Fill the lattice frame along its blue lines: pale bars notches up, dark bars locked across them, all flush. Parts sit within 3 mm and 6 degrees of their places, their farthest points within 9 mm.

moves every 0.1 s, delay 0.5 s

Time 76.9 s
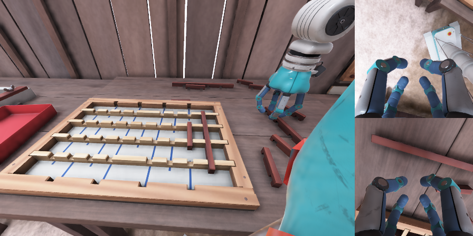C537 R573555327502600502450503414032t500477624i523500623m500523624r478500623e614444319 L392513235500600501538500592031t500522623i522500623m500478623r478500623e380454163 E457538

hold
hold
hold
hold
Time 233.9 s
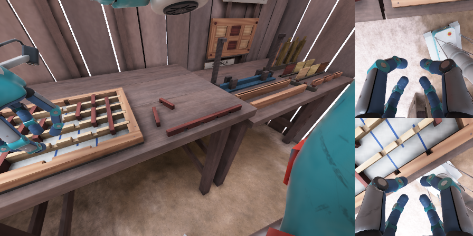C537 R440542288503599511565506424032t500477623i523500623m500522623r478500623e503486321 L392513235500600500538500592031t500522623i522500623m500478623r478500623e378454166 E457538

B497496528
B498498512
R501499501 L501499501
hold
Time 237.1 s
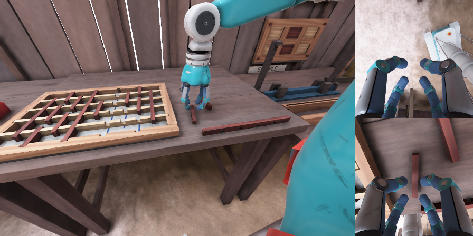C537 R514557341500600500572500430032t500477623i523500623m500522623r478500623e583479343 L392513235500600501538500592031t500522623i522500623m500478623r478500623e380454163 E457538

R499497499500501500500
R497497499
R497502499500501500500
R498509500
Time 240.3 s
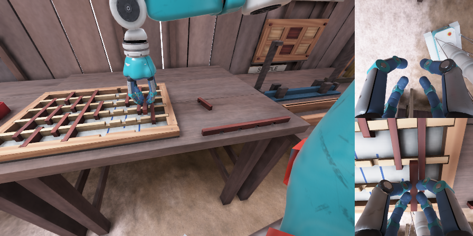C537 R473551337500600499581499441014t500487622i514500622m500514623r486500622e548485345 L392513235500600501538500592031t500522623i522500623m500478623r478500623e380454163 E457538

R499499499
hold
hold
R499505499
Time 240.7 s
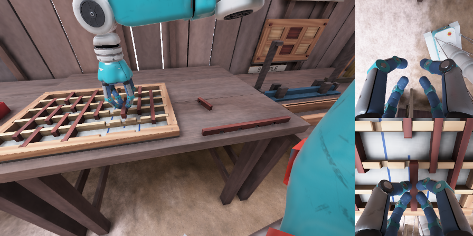C537 R459553335501600500584499445014t500487622i514500622m500514623r486500622e531488340 L392513235500600501538500592031t500522623i522500623m500478623r478500623e380454163 E457538

R499510500499501499500
R499512499
R500511500
R500510500
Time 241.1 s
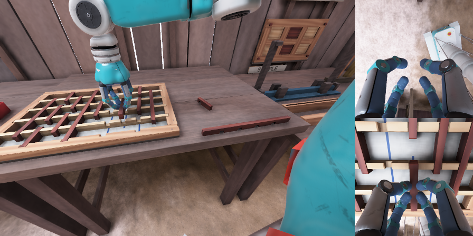C537 R458553335500600500584500445014t500487622i514500622m500514623r486500622e530488340 L392513235500600501538500592031t500522623i522500623m500478623r478500623e380454163 E457538

R501510500
R501512499
R501514499
R500509500
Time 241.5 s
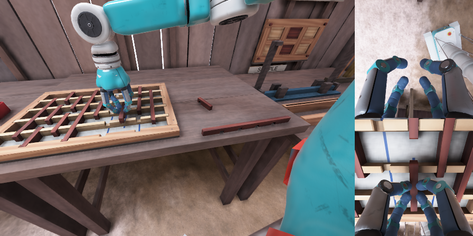C537 R457558334501600499583498444014t500487622i514500622m500514623r486500622e529490339 L392513235500600501538500592031t500522623i522500623m500478623r478500623e380454163 E457538

R501507499500500499500
hold
hold
hold
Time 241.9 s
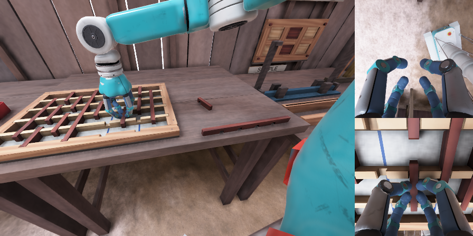C537 R457562335501600499583499444014t500487622i514500622m500514623r486500622e528493338 L392513235500600501538500592031t500522623i522500623m500478623r478500623e380454163 E457538

hold
hold
hold
hold
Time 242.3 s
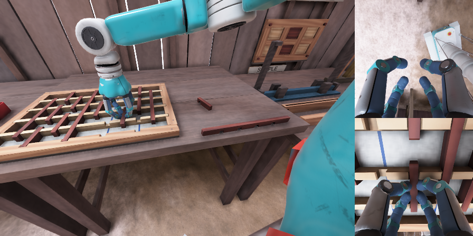C537 R457562335502600499583498444014t500487622i514500622m500514622r486500622e527493338 L392513235500600501538500592031t500522623i522500623m500478623r478500623e380454163 E457538

hold
hold
hold
hold
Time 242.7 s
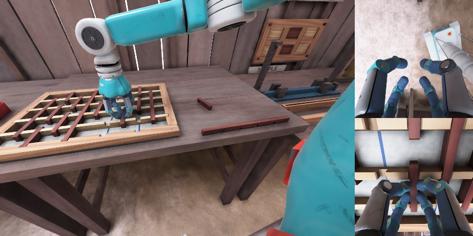C537 R457562335502600499583498444014t500487622i514500622m500514622r486500622e527493338 L392513235500600501538500592031t500522623i522500623m500478623r478500623e380454163 E457538

hold
hold
hold
hold
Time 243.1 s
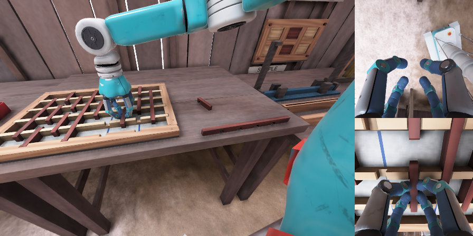C537 R457562335502600499583498444014t500487622i514500622m500514622r486500622e527493338 L392513235500600501538500592031t500522623i522500623m500478623r478500623e380454163 E457538

hold
hold
hold
R501504499t500517489i474500482m500473482r527500482
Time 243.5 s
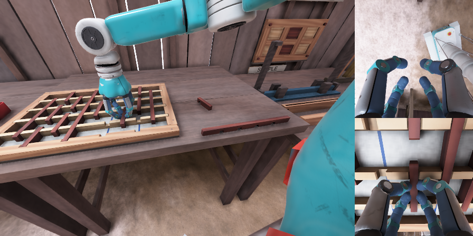C537 R457562335502600499583498444014t500487622i514500622m500514622r486500622e527493338 L392513235500600501538500592031t500522623i522500623m500478623r478500623e380454163 E457538

R501501499t500506497i490500495m500490495r510500495
R501500500t500499500i501500500m500501500r499500500
Rt500498500i502500500m500502500r498500500
Rt500497500i503500500m500503500r497500500
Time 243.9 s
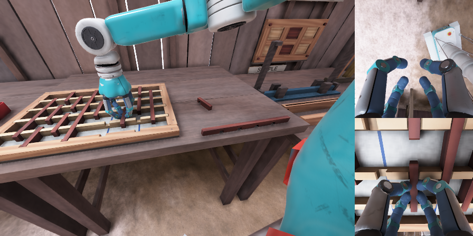C537 R457562335502600499583498444014t500487622i514500622m500514622r486500622e527493338 L392513235500600501538500592031t500522623i522500623m500478623r478500623e380454163 E457538

Rt500497500i503500500m500503500r497500500
Rr497500500
Rm500502500
R501497500i503500501m500501500
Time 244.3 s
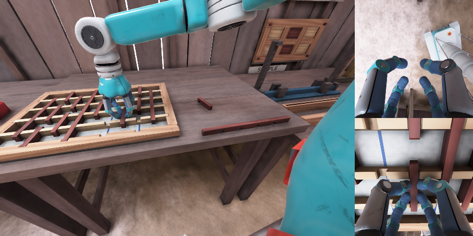C537 R457562335502600499583498445018t500485622i516500623m500516623r484500623e528493338 L392513235500600501538500592031t500522623i522500623m500478623r478500623e380454163 E457538

R501493500
R501485500i503500501
R501480499500501500500t500498500i503500500m500503500r498500500
R505483498500504500500t500497500i503500500r497500500
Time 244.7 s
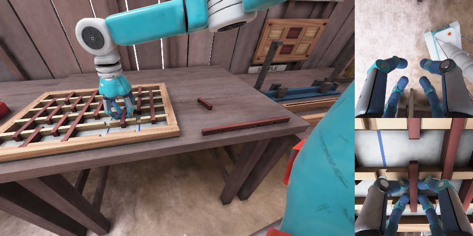C537 R457563335502600499583498444023t500482622i517500622m500519623r481500623e528493338 L392513235500600501538500592031t500522623i522500623m500478623r478500623e380454163 E457538

R510488498500509500500m500503500
R519492498500517500500t500498500
R527495497500524500500t500498501r499500501
R533498497500528500500
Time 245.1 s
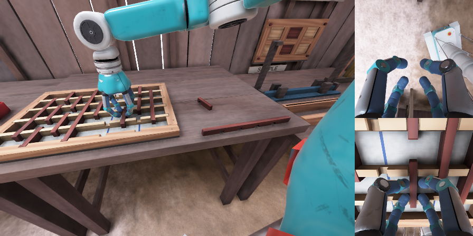C537 R458558335502600499583498444025t500481622i520500623m500519623r481500623e528491339 L392513235500600501538500592031t500522623i522500623m500478623r478500623e380454163 E457538

R535498497499531500500e535498509
R536499497499532500500
R536499496500532500500
R536499496500532499500
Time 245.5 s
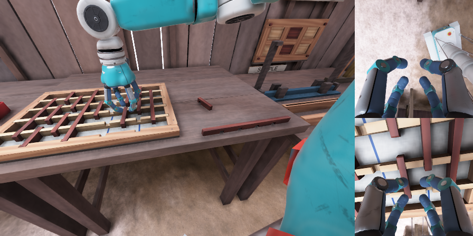C537 R465554334502600499568498426030t500478622i522500623m500522623r478500623e536490342 L392513235500600501538500592031t500522623i522500623m500478623r478500623e380454163 E457538

R536499496499532499500
R536499497500532500500
R536499497500532500500
R536499497500533499500
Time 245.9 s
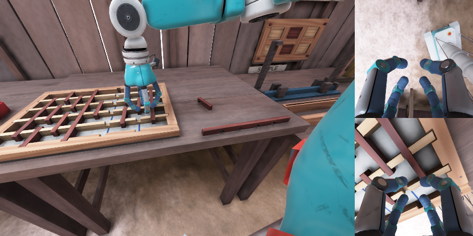C537 R480554333501600498528498404032t500477623i522500623m500522623r478500623e551489345 L392513235500600500538500592031t500522623i522500623m500478623r478500623e380454163 E457538

R535499496500532499500
R535499496500532500500
R535499497500532500500
R536499497500532500500
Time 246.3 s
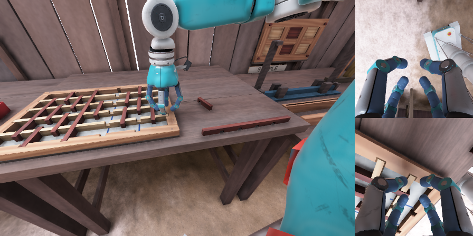C537 R495554332500600498481498402032t500477623i522500623m500522623r478500623e566489345 L392512235500600501538500592031t500522623i522500623m500478623r478500623e380454163 E457538

R536499496500532500500
R536499496500532499500
R535499497500532499500
R535499497500532500500
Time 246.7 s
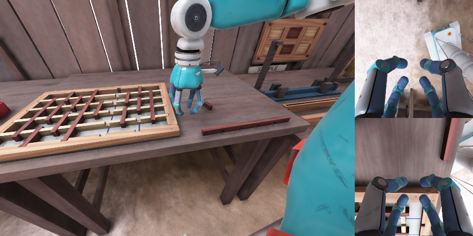C537 R510554331499600498438498422032t500477623i522500623m500522623r478500623e581486343 L392512235500600501538500592031t500522623i522500623m500478623r478500623e380454163 E457538

R536498497500532500500
R536499497500532499500
R535500497500532499500
R535501497500532500500
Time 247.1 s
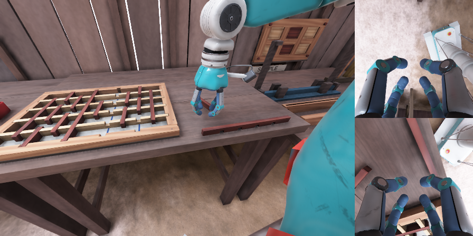C537 R524554330499600499411499454032t500477623i522500623m500522623r478500623e592481339 L392512235500600501538500592031t500522623i522500623m500478623r478500623e380454163 E457538

R535503497500532500500
R531504497500528500500
R526504497500523500500
R518503498500516499500
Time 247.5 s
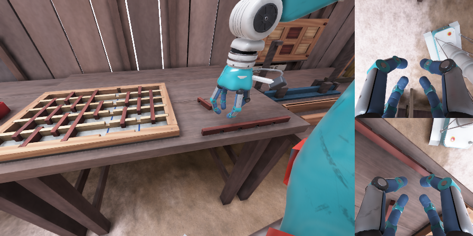C537 R539554328499600499400499500032t500477623i522500623m500522623r478500623e604472333 L392512235500600501538500592031t500522623i522500623m500478623r478500623e380454163 E457538

R511502499500510499500
R505501500
hold
R500499500500500500500
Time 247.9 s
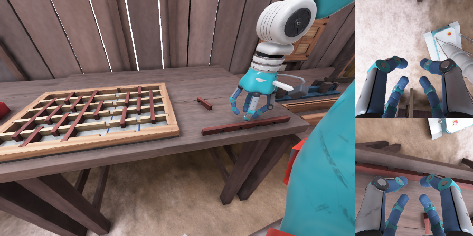C537 R554556327499600500411500545032t500477623i522500623m500522623r478500623e612458326 L392512235500600501538500592031t500522623i522500623m500478623r478500623e380454163 E457538

hold
hold
R500498499500501500500
R499499498
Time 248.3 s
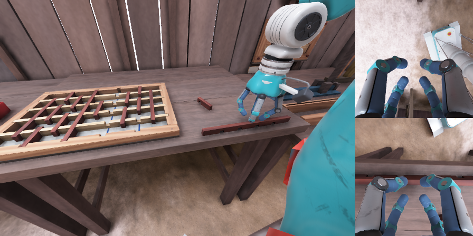C537 R557557327500600500415500553032t500477623i522500623m500522623r478500623e612456325 L392512235500600501538500592031t500522623i522500623m500478623r478500623e380454163 E457538

R498505498
R499511498
R500513499
R501511499t500504500i497500500m500496500r505500500
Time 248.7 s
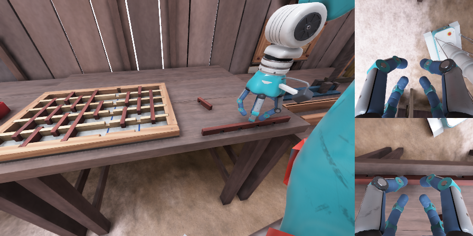C537 R556557327500600499415500553032t500477623i522500623m500522623r478500623e612456325 L392512235500600501538500592031t500522623i522500623m500478623r478500623e380454163 E457538

R501507499t500505500i496500500r506500500
R500504500t500505500i496500500m500496500r506500500
R500501500t500505500i496500500m500495500r506500499
Rt500505500i496500500m500495500r506500499
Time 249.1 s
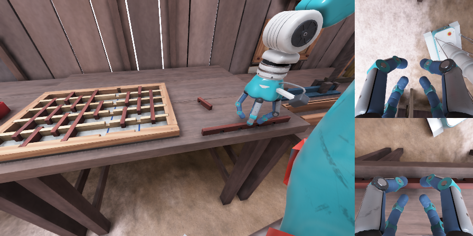C537 R556560327500600500416500554032t500477623i522500623m500522623r478500623e612459326 L392512235500600501538500592031t500522623i522500623m500478623r478500623e380454163 E457538

Rt500501500i496500500m500495500r501500500
Rt500499500i495500500m500499500
R500498500t500508496i491500496m500490495r511500495
R500494500t500518490i478500487m500477486r525500485
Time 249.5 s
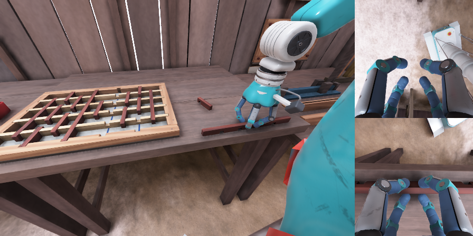C537 R556564326500600499416500554023t500482623i519500623m500519623r483500624e612463326 L392512235500600501538500592031t500522623i522500623m500478623r478500623e380454163 E457538

R500489500t500526483i468500475m500467475r535500473
R500481499t500525483i467500474m500467474r535500472
R499476499
R493475500500498500500
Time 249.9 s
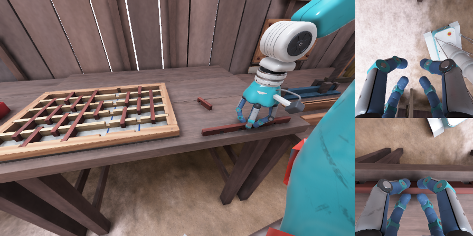C537 R556564326500600499416500554020t500483624i516500624m500516624r484500624e612463326 L392513235500600501538500592031t500522623i522500623m500478623r478500623e380454163 E457538

R484478503500494500500
R470483506500488500500
R457488508500483500500
R449494509500479500500
